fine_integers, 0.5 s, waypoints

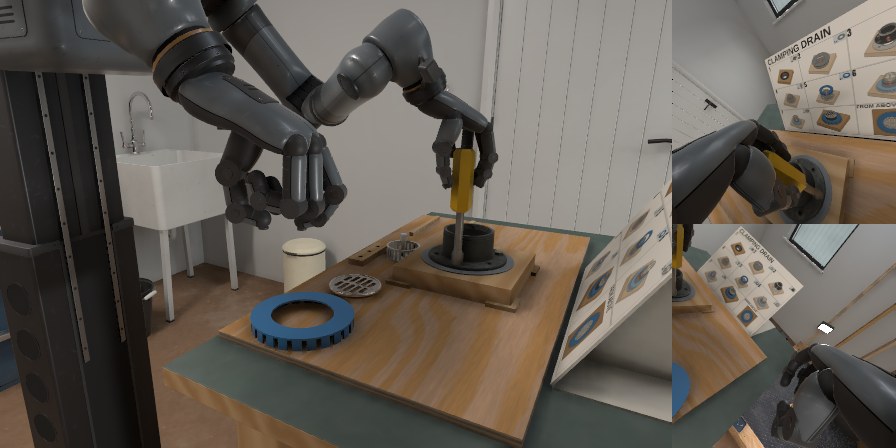R 482 -204 204, 1 0 -100, 99 16 1, 9, tips 17 29 107, 25 64 109, 6 44 75, -13 40 67. L 567 185 194, 2 -1 -100, -74 -67 -1, 33, tips 16 -22 123, 26 -72 124, 6 -72 124, -13 -40 66. Base. Camera 691 -535 319, -41 87 -27, 91 42 0
48240,-20401,20389,20285,23938,51,883,1701,2862,10749,2550,6400,10933,560,4390,7498,-1311,4036,6681,56718,18477,19394,28734,-12659,286,3296,1646,-2218,12324,2578,-7164,12440,560,-7163,12402,-1313,-4043,6647,0,0,0

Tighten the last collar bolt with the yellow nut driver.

48184,-20311,20431,20282,23932,48,889,1693,2860,10741,2560,6412,10949,560,4392,7508,-1315,4036,6691,56643,18619,19396,28566,-13063,264,1926,1646,-3118,12324,2478,-6264,12440,560,-6263,12402,-1315,-4045,6656,5,1,2
